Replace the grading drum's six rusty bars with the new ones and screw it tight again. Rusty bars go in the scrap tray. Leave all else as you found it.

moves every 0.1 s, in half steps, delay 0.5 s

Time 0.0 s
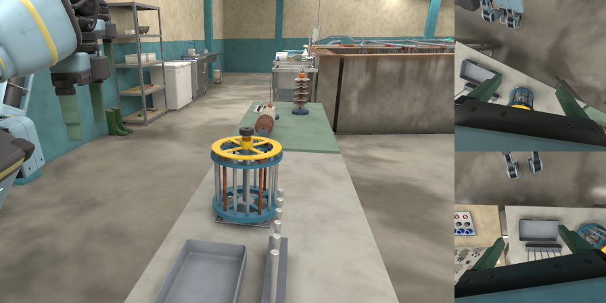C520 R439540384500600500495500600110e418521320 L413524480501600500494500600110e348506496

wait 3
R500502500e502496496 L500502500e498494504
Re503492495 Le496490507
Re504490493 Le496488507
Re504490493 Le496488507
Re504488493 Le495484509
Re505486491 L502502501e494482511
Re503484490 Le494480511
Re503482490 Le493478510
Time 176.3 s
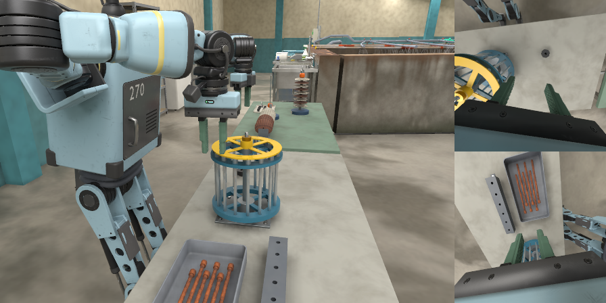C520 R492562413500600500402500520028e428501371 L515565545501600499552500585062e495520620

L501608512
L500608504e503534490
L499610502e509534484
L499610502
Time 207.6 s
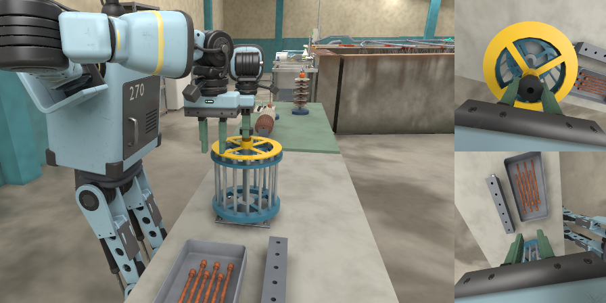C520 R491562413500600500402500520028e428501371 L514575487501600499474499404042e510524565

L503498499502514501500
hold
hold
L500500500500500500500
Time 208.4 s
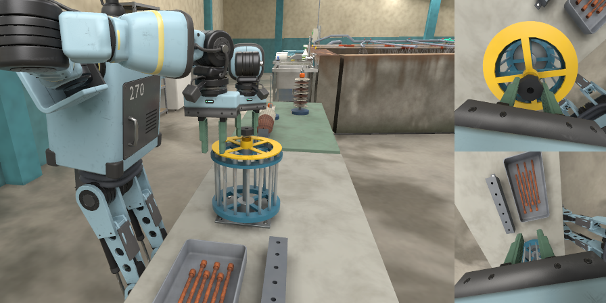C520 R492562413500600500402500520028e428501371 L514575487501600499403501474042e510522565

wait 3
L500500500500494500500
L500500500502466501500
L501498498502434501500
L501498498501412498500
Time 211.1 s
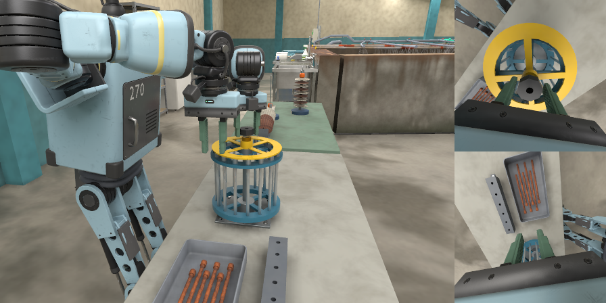C520 R492562413500600500402500520028e428501371 L515575487500600500590500543053e509528565

hold
L500500500500500500477
hold
hold
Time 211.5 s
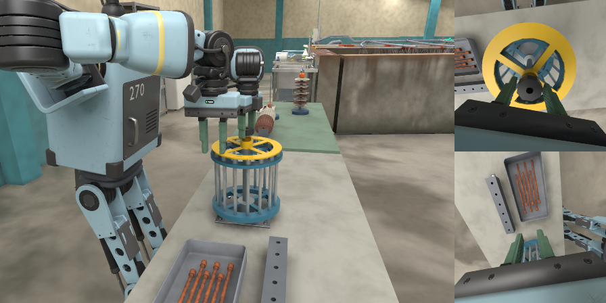C520 R492562413500600500402500520028e428501371 L515575487500600500550500586053e509529565

hold
L502500501500504500500
L502500501500532500500
L502500501500566500500
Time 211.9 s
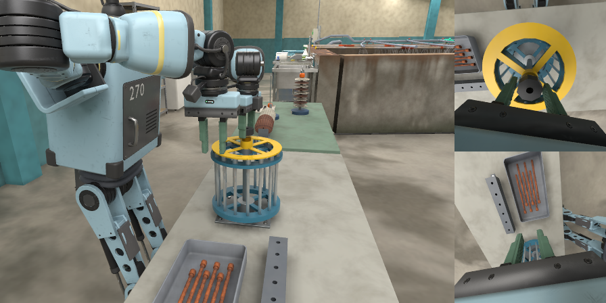C520 R492562413500600500402500520028e428501371 L515575487500600500549500587045e509529565

L502500501499588502500
L502500501499602502500
L502500501499608502500e501488503
L502500501499608502500
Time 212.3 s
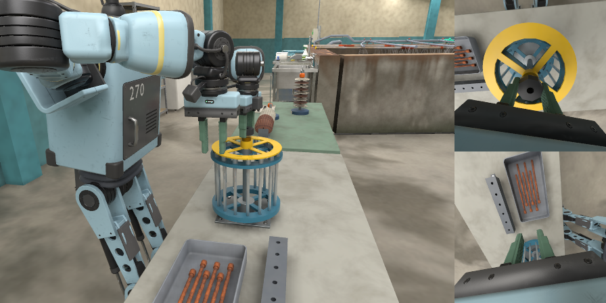C520 R492562413500600500402500520028e428501371 L514575487500600500553500585042e509529564

L502500501498608504500
L502500501500608504500
L502500501500608504500e502490501
L502500501500608504500
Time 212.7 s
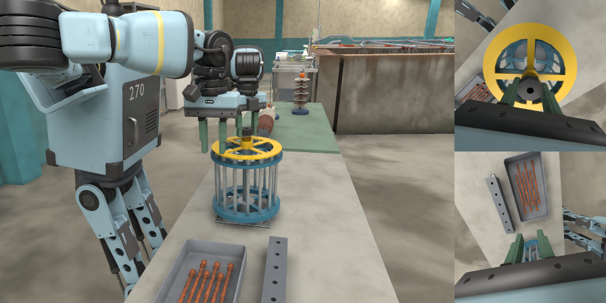C520 R492562413500600500402500520028e428501371 L514575487501600500595499532042e509528564

L502500501500606504500
L501500503500608504500
L502500501500608504500e501490498
L502500501501606503500
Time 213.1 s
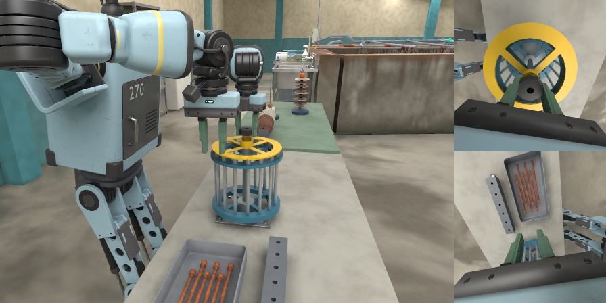C520 R491562413500600500402500520028e428501371 L514575487501600500588499452042e510526565

L502500501501598503500
L502500501501586503500
L502500501501558503500
L502500501502532501500
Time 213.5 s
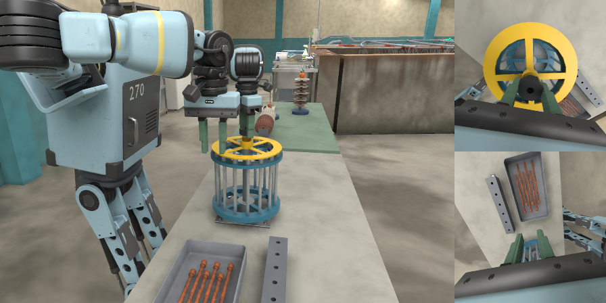C520 R492562413500600500402500520028e428501371 L514575487501600499525499403042e510525565

L502500501502522501500
L502500501502520501500
L502500501502518501500
L502500501502518501500
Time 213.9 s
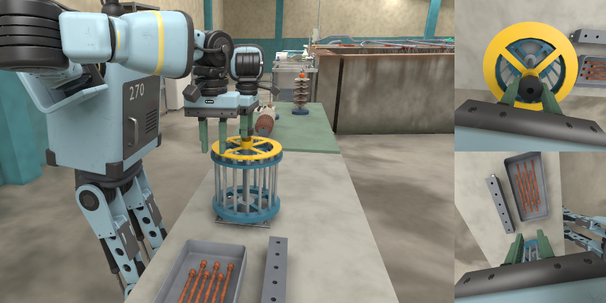C520 R492562413500600500402500520028e428501371 L514575487501600499458500409042e510524565

L502500501502518501500
L502500501502520501500
L502500501502520501500
L502500501502520501500
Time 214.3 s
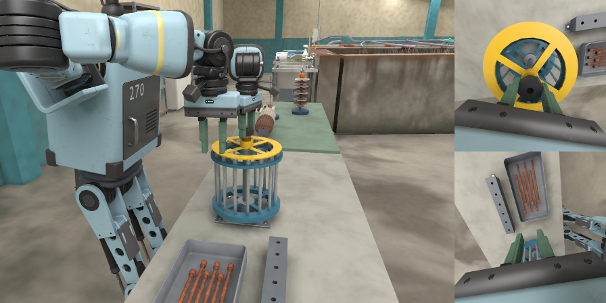C520 R492562413500600500402500520028e428501371 L514575487501600499444500417042e510524565

L502500501502518501500e501492498
L502500501500514500500
L502500501500510500500
L502500501500510500500
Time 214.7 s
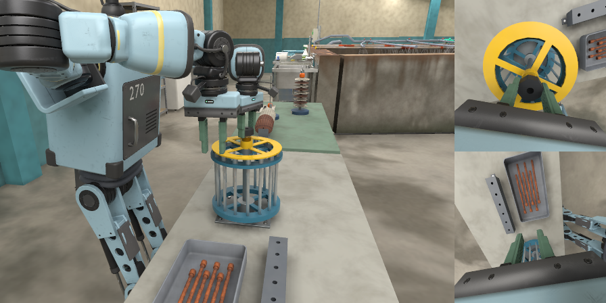C520 R492562413500600500402500520028e428501371 L514575487500600499434500425042e510524565

L502500501500512500500
L502500501500512500500
L500500500500498500500
L500500500500496500500
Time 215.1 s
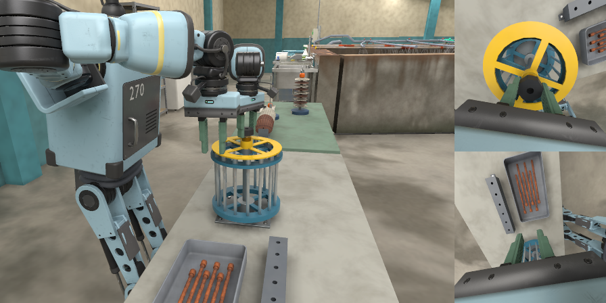C520 R492562413500600500402500520028e428501371 L514575487500600500428500431042e510523565

hold
hold
hold
L502500501500498500514
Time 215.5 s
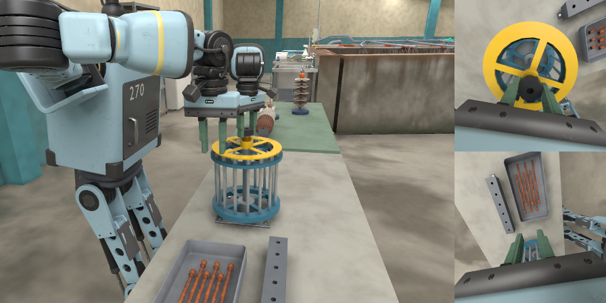C520 R492562413500600500402500520028e428501371 L514575487500600500425500434042e510523565

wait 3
L498498499
L498486499
L500468500500500500504
L499444502
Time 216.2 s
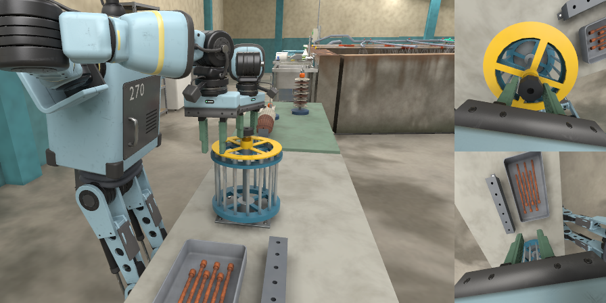C520 R492562413500600500402500520028e428501371 L515575487500600500426500433055e510523565

L501428507
L500432530
L500446555
L503462579
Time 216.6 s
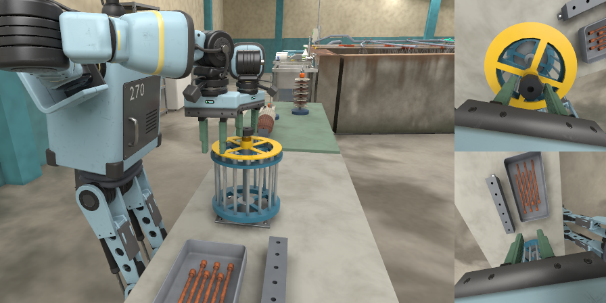C520 R492562413500600500402500520028e428501371 L515573487500600500426500433060e510522565

L502476594499500502503e494486592
L502488603
L502494603
L500500602
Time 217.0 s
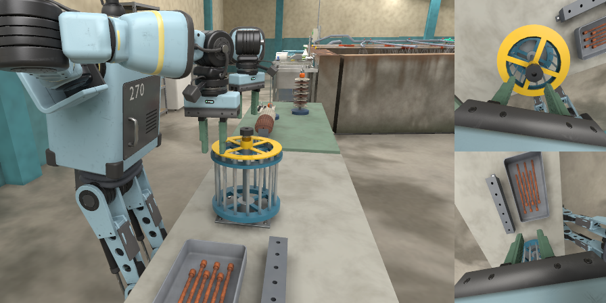C520 R492562413500600500402500520028e428501371 L515559492500600500426500433060e510516567

L500500602
L502500598
L503500592
L501502571
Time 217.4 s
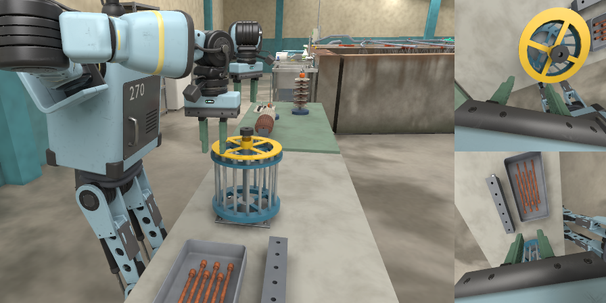C520 R492562413500600500402500520028e428501371 L515554513500600499426499433063e509513586

L500500543e477494538
L501500519
hold
hold
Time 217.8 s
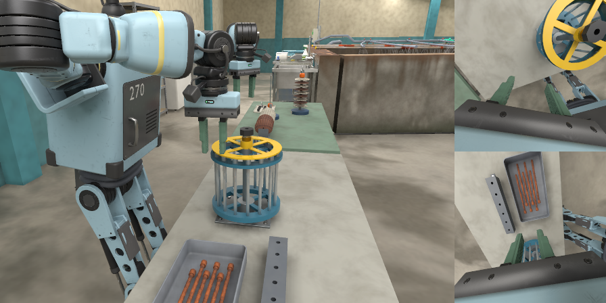C520 R492562413500600500402500520028e428501371 L516554535500600499426499433063e502515607

hold
hold
hold
hold
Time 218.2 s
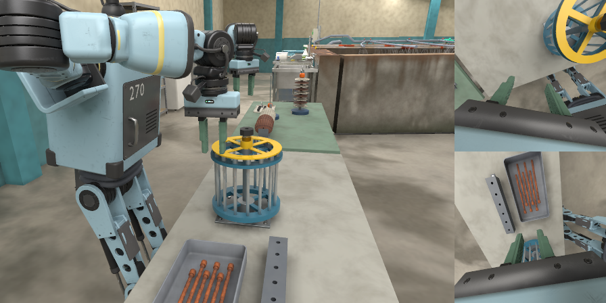C520 R492562413500600500402500520028e428501371 L516554543500600500426500433063e497515617

hold
hold
hold
hold
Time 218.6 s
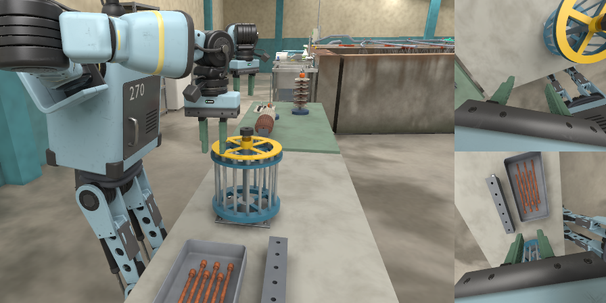C520 R492562413500600500402500520028e428501371 L516554543500600500426500433063e497515617

hold
hold
hold
hold
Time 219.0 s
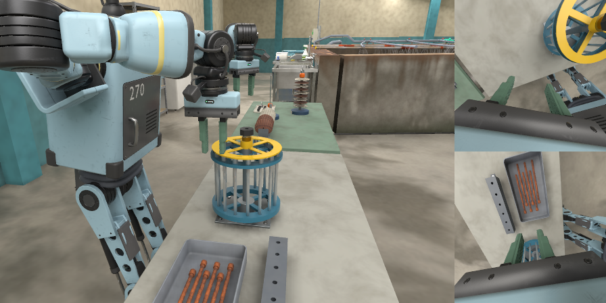C520 R492562413500600500402500520028e428501371 L516554543500600500426500433063e497515617

done
